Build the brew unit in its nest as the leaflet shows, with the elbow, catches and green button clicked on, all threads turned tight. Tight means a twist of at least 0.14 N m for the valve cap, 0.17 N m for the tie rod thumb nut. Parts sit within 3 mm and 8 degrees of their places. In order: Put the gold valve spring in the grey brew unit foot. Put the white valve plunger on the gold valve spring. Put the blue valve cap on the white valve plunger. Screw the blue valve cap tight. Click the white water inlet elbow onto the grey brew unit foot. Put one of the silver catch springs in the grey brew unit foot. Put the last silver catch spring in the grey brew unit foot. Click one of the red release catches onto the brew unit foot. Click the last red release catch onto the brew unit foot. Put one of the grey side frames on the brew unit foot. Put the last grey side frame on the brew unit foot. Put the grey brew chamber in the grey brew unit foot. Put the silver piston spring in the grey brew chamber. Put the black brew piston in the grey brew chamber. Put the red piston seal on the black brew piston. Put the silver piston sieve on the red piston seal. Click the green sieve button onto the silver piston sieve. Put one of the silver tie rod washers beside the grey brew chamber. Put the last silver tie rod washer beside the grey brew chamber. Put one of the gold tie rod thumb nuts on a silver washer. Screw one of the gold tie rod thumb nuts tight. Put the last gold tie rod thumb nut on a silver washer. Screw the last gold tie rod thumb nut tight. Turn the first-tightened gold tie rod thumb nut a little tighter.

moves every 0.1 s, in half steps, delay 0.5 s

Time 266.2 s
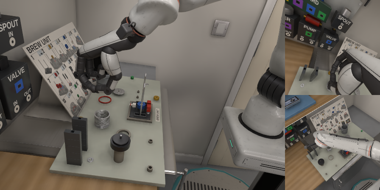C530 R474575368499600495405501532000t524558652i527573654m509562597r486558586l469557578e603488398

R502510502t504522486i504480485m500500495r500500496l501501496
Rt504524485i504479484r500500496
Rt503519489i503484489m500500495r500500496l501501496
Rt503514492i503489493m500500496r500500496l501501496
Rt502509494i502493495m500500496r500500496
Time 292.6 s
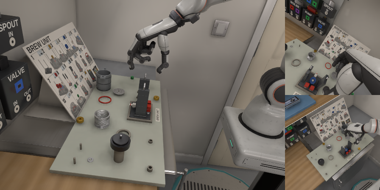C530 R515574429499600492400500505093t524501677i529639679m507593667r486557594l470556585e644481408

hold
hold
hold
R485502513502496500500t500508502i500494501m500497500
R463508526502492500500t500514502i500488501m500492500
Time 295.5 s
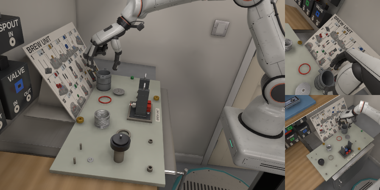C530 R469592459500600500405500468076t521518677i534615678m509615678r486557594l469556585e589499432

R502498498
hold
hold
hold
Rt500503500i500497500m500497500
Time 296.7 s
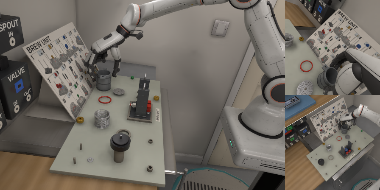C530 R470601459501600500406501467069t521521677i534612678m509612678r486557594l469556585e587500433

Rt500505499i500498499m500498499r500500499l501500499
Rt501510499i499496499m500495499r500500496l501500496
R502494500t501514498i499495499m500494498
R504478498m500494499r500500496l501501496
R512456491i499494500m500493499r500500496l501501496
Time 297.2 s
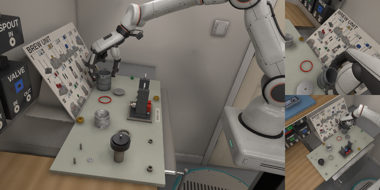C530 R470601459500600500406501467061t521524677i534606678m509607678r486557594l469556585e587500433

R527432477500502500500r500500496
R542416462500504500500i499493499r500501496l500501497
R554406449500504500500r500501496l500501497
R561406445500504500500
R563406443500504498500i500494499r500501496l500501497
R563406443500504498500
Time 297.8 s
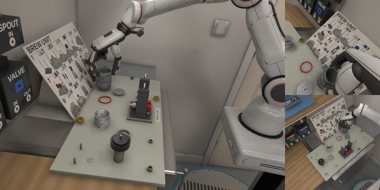C530 R471595457500600500406500467059t522526676i533606678m509607678r486557588l470557579e592496430

R561406445500504498500
R563404443498504496500r499502498l500501498
R563406445498504496500
R563406445500504498500
R561406445500504498500
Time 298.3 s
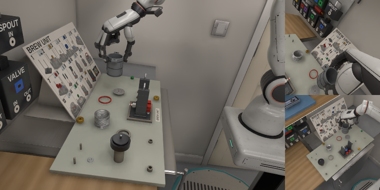C530 R486570443499600501404499471059t522526676i534605678m509606678r486558582l469558574e614485419

R561416443498504496500
R559464447498504496500
R552518453
R531572472
R510606492500500498500
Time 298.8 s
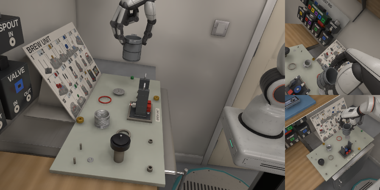C530 R503544428499600501403499476059t522526676i534605678m509606678r486560580l469559572e635481410

R500622502
R500614502
R502600502
R502580502
R502558502
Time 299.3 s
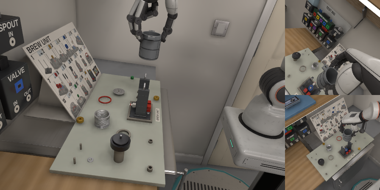C530 R515547417500600501402500478059t522526676i534605678m509606678r486560580l469559572e647482408

R502536502
R502516502
R502504500
hold
hold
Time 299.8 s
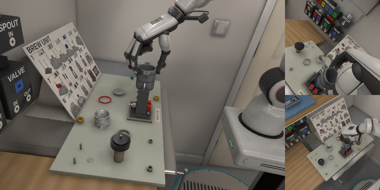C530 R515574417501600501402501478059t522526676i534605678m509606678r486560580l469559572e642481409

hold
R500498502
hold
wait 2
R502500500
R500502500
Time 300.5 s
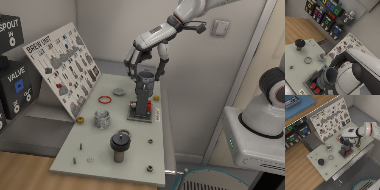C530 R514578417500600501402501478059t522526676i534605678m509606678r486560580l469559572e642481409

R500504500
R502506502
R502508502
R502506500
hold
R502500500
hold
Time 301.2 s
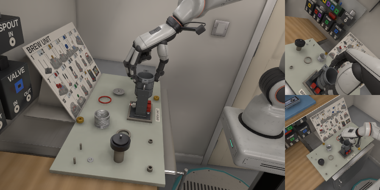C530 R514579417501600501402501478059t522526676i534605678m509606678r486560580l469559572e641481409

hold
R500510502
R500522502
R502526500
R502520500
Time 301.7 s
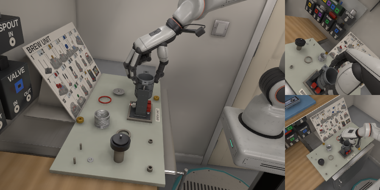C530 R514580417500600501402501478058t521526676i534605678m509606678r486560580l469559572e641481409

R502510500
hold
hold
hold
Rt500506500i499497500m500497499
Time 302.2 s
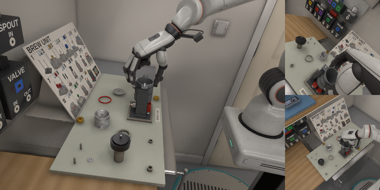C530 R514585417501600501402501478059t521526676i534605678m509606678r486560580l469559572e639481409

Rt500501500i500500501m500499500
Rt500499500i500501500m500501500
Rt500499500i500502500m500502500
R500498502t500498500i500502500m500502500
Rt500497500i500503500m500503500
Rt500494500i500507500m500506500r500500504l501498504
Rt500496500r500498505l500498504
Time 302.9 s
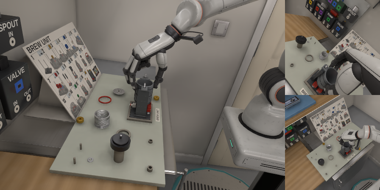C530 R514586417500600501402501478061t521524677i534606679m509607678r486560580l469559572e639481409

Rr500496507l501497508
Rr500498508l500499505
R502498500l501500505
Rr500501505l501500502
Rr500500503l501500502
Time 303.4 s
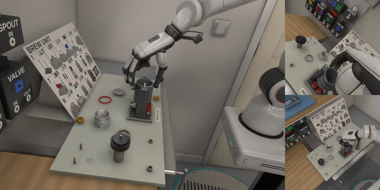C530 R514586417500600501402501478073t521519677i534613678m509613678r486559583l469558575e639481409

R502496502r500500503l500500502
R502484502l500500502
R500466500500498500500
R492446494500492500500l501499501
R477430485500484500500
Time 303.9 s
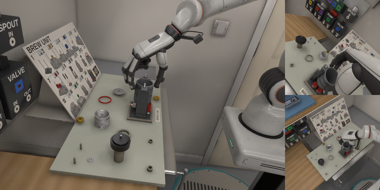C530 R514586417500600501402501478074t521519677i534614678m509614678r486557592l470556582e639481409

R452448468500476500500
R423496450500474500500
R405534437498476498500
R403548435498478500500
R407556436498478502500
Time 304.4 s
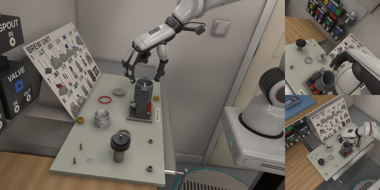C530 R512574415500600501404500472074t521519677i534614678m509614678r486557594l470556584e640481409

R415564442498478504500
R436572455498480504500
R467578476496482504500
R490568494496488504500
R500550502498494504500
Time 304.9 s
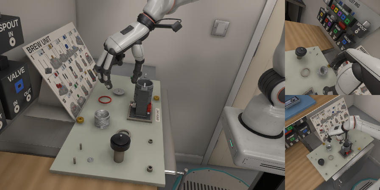C530 R488581400502600502413502451074t521519677i534614678m509614678r486557594l470555584e612485412

R502530502
hold
hold
hold
hold
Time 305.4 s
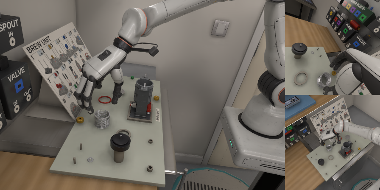C530 R479599393501600501421501439074t521519677i534614678m509614678r486557594l470555584e595491412

hold
R504514500t500502500i500499500m500499500
R504528500t500506499i499497499m500497499r500500498l500500499
R502530500t500501500i500499500m500499500r500500499l500500501
R502522500t500505500i500497500m500497500r500500498l500500499
R504512500t500499500i500499500m500499500r500500501l500500501
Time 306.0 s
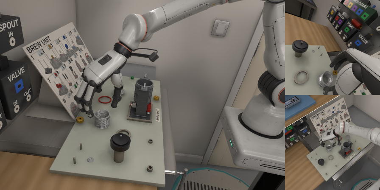C530 R479601393500600501421500439074t521519677i534614678m509614678r486557594l470555584e595492412

Rt500504500i500498500m500498500r500501500l501500500
Rt500498500i500500499m500500499r500500501
Ri500501500m500501500
Rt500498500i500501500m500501500
hold
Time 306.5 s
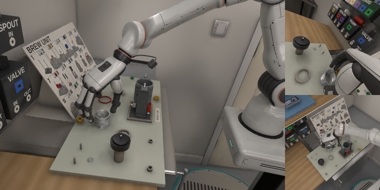C530 R479608393500600500421500439068t521523676i534611678m509612678r486557593l470555584e593493412

Rt500503500i500497500m500498500
Rt500505500i500495500m500495500
Ri500495500
Rt500504500i500495500m500495500
Rt500503500i500495500m500495500
Rt500503500i500495500m500495500
Rt500503500i500495500m500495500
Rt500504500i500495500m500495500
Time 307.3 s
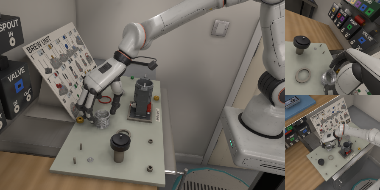C530 R479608393500600500421500439060t521526676i534607678m509608678r486557594l470555584e593493412

Rt500499500i500499500m500500501
Rt500503500i500499500m500499500r500500499
Rt500507499i499498499m500498499r500500496l500500497
Rt501508499l501500496
R502496502t501509499i500496500m500496499r500500496
R500480502i500496500r500500496l501501496
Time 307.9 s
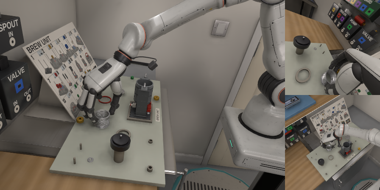C530 R479608393500600500421500439051t521528677i534600678m509601678r486557594l470555584e593493412

R502458502t500507499r500500496
R508430506i499495499m500495499r500501496l500501497
R519410511r500501496l500501497
R535400522
R552404534i500496499m500496499r499501496l500501497
R566412545
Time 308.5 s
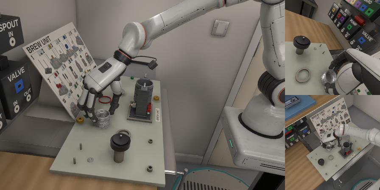C530 R479605393500600501421500439049t522530677i534600678m509601678r486557588l470556579e594492412

R577420550t500508499r499501497l500501497
R577426552
R579428552r500502499l500501499
R581440552
R576458548
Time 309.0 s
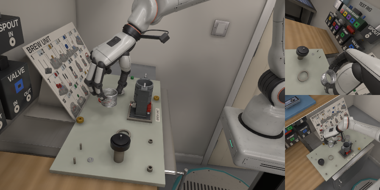C530 R488581399499600501421499439049t522530677i534600678m509600678r486558582l470558575e612485412

R554500535r499502499
R531540521
R512550507
R504534504
R502516502
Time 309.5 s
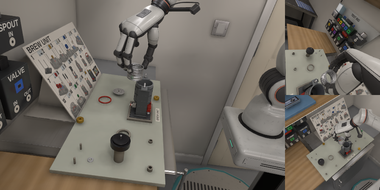C530 R509563413498600500421499439049t521530677i534600678m509600678r486560580l469559573e633481411

hold
hold
hold
hold
hold
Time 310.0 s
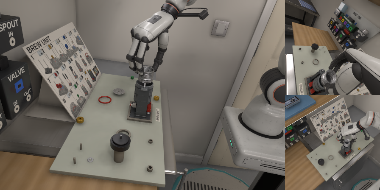C530 R515571416500600500421500439049t521530677i534599678m509600678r485561579l469559572e633481411

hold
R500500500
R500502502
R500504502
R502506502
R502510500
R502512500
R502514500
